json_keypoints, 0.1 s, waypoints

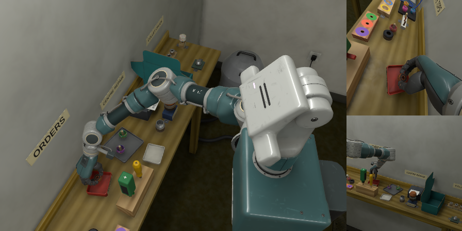R 588 -159 74, -18 -10 -98, 52 83 -18, 21, tips 15 29 124, 24 64 125, 6 67 125, -10 43 56, -22 42 51. Base. Camera 221 311 1185, 8 -59 -81, -99 -12 0
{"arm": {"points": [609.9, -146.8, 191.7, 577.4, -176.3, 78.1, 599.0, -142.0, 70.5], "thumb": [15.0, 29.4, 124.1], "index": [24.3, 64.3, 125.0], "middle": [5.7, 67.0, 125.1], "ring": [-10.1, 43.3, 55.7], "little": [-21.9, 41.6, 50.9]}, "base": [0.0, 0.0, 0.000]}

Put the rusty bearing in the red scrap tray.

{"arm": {"points": [608.0, -145.6, 186.9, 580.2, -170.0, 71.9, 594.1, -147.2, 67.0], "thumb": [16.9, 48.3, 118.2], "index": [22.8, 54.8, 122.2], "middle": [5.6, 56.3, 121.1], "ring": [-10.2, 43.6, 55.4], "little": [-21.2, 40.5, 52.4]}, "base": [-0.2, 0.0, 0.000]}
